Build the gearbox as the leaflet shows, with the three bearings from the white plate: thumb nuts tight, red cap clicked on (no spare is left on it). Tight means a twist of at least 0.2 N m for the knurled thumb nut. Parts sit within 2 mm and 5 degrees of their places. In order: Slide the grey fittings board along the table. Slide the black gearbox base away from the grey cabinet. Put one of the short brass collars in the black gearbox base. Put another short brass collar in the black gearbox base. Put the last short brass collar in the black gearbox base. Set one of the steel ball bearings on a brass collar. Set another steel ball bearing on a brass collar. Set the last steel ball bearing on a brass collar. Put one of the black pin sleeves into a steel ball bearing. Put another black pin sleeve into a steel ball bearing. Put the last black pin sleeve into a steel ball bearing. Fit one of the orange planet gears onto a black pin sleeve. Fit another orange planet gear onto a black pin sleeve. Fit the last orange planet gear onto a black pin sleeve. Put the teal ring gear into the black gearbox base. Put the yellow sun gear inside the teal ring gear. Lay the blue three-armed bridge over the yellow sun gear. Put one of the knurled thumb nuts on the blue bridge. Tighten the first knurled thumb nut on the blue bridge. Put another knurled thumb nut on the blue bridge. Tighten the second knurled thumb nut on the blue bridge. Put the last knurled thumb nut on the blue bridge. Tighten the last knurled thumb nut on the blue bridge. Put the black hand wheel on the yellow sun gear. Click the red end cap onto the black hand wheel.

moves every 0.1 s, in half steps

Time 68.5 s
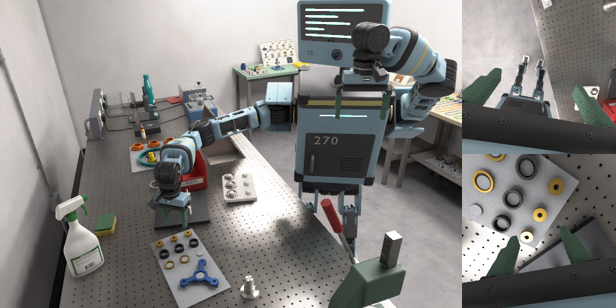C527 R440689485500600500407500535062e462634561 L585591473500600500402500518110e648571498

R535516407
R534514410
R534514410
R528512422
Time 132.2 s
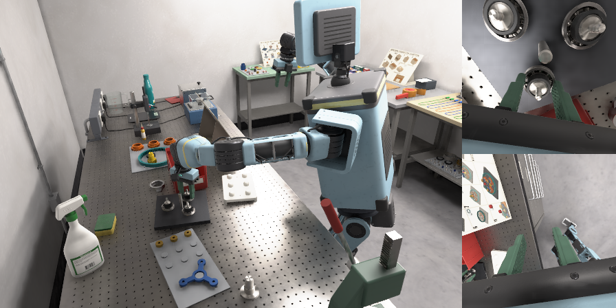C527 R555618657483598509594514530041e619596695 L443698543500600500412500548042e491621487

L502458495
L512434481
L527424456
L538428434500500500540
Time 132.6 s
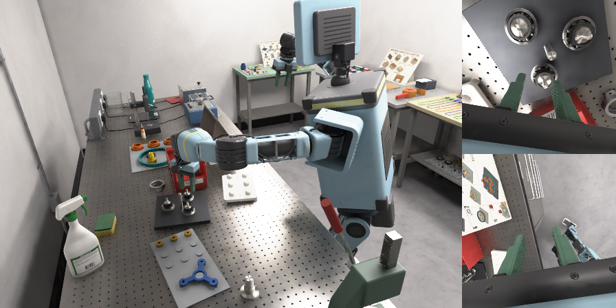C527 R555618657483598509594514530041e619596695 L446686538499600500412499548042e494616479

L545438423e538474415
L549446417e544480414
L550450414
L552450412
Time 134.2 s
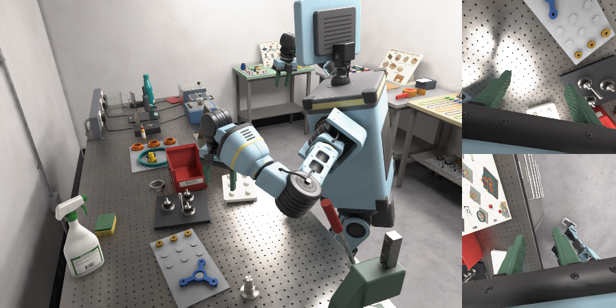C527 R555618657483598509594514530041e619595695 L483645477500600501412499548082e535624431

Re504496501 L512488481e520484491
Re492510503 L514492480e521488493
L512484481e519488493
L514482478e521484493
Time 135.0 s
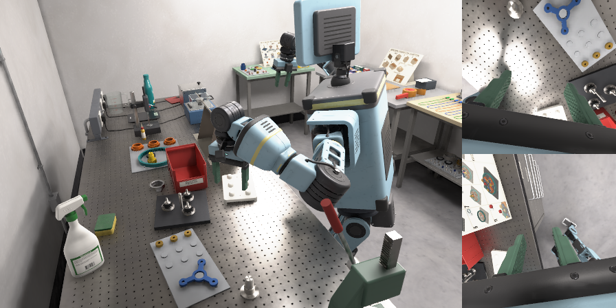C527 R555617656482598509594514530041e619596695 L492634461499600501412499548082e551614425

L516484473e528480496
L505494490
hold
hold
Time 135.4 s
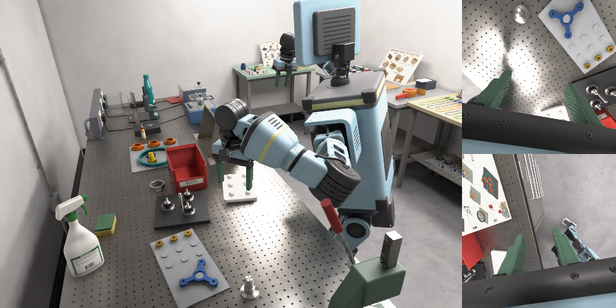C527 R555618657483598509594514530041e618596695 L494632458500600500412499548082e555612425

L500500500
B500499500
B502496499
B504493497
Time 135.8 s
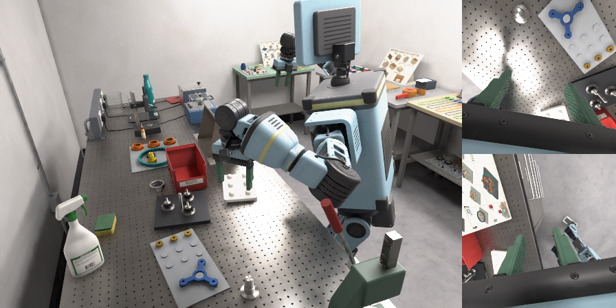C527 R555618657483598509594514530041e619596696 L494632458500600501412499548082e555612425

B505490496
B506487495
B508484494
B509481493
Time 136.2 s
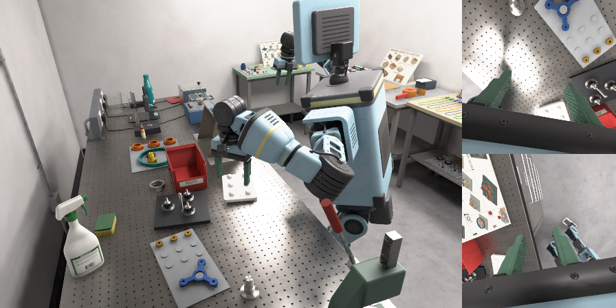C527 R557618664483598510595514529041e621596702 L493632466500600501413499550082e553612432

B510478492
B511475491
B513473490
B514471489
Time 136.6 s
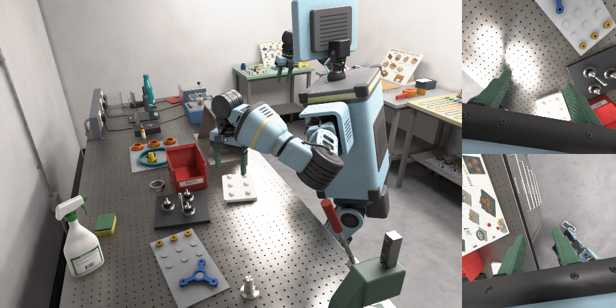C527 R560618677483598510596514526041e625596713 L491632481500600500415499552082e550612446

B515469488
B516466488
B516465488
B517464487
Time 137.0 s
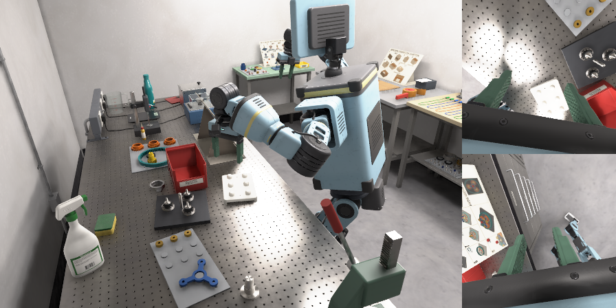C527 R565618695484598511596514523041e632596729 L489632502500600500417500555082e547612464

B517463486
B518462486
B518461486
B518461485
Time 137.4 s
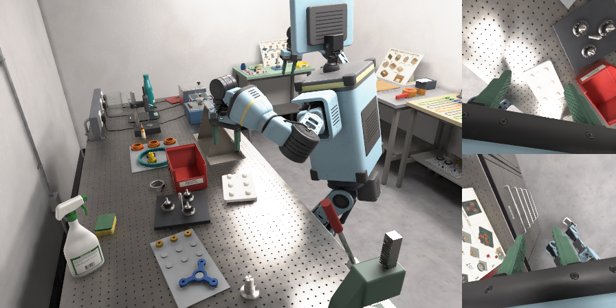C527 R572618715484598511597514519041e640596746 L488632525500600500419500559082e544612485

B518461485
B518461486
B518462486
B518463486
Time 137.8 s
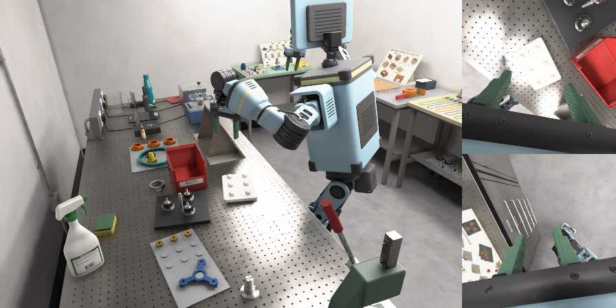C527 R580618736485598512598514514041e650596763 L488632550500600500422500562082e542612507

B517464487
B516465487
B516466488
B515468488
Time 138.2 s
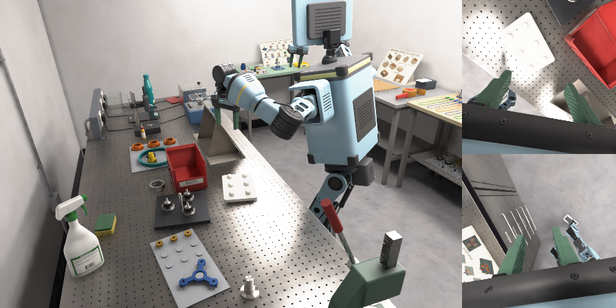C527 R589618754485598513599514510041e659596778 L488632572500600500424500565082e541612527

B514470489
B513473490
B512475491
B510478492
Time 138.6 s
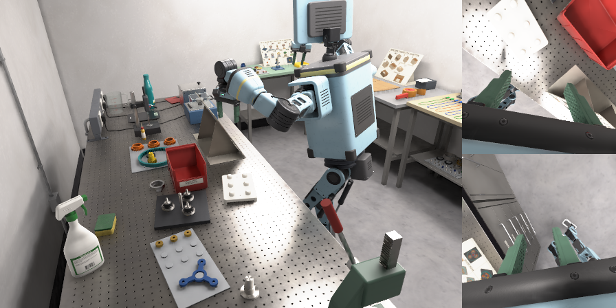C527 R595618768485598513599514507041e666596790 L489632589500600500426500568082e541612542

B509480493
B508483494
B507486495
B505490496
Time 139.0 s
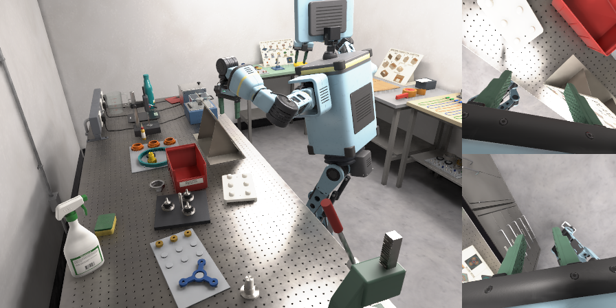C527 R600618777486598513599514505041e671596797 L491632600500600500428500569082e541612552

B503493497
B502496498
B502498499
B507499498
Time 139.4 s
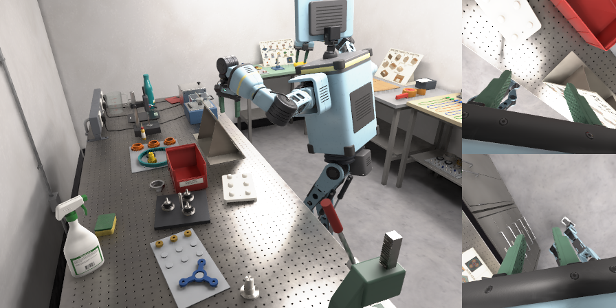C527 R601618779486598513599514505041e673596799 L491632603500600500428499569082e541612555

B516498494
B526497491
B535496488
B543495485
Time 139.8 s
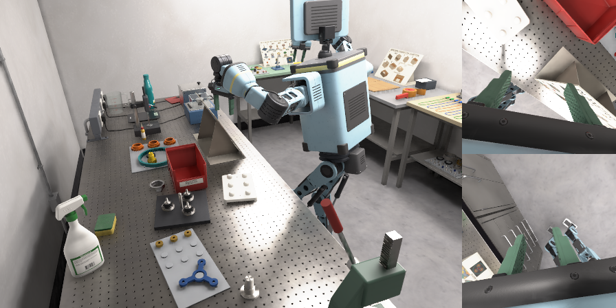C527 R597618787486598514599514502041e669596806 L483632614500600501430499571082e531612565

B550494482
B556493480
B561492478
B564491477
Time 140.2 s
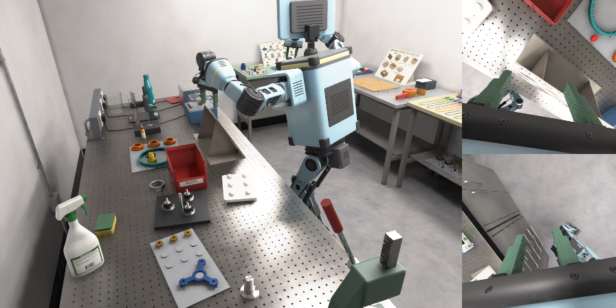C527 R589618807487598515599514496041e662596822 L464632641500600501434499575082e509612590

B566491476
B567491476
B567491476
B566492477
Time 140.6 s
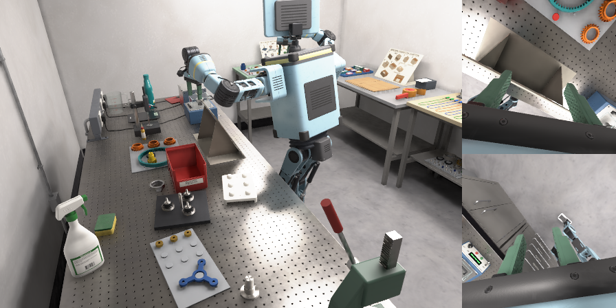C527 R580618833488598516598514489041e654596842 L443632677500600501440500580082e485612622

B562492478
B558492479
B552493481
B545495483
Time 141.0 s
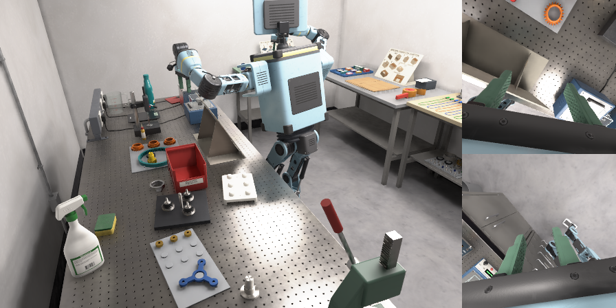C527 R574618857489598516598514482041e649596860 L428632710500600500445500584082e466612651

B538496486
B530496489
B521497493
B511499496
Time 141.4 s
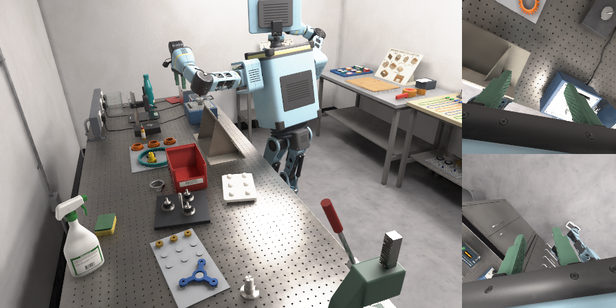C527 R572618869490598516597514479041e647596870 L420632727500600500448500586082e456612668

hold
hold
hold
hold
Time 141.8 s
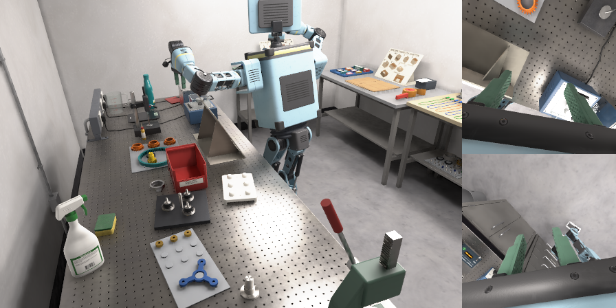C527 R572617869490598517597514479041e647596870 L420632727500600501448499586082e456612668

hold
hold
hold
hold
